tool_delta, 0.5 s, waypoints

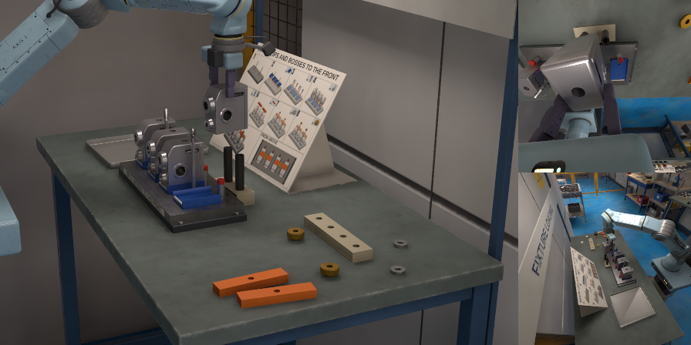R -64 451 1787, 0 100 0, 58 0 -82, 51. Base. Camera 707, 0 33 94, 100 0 0

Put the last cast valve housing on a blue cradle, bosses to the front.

R413558526500500521490 B500500500
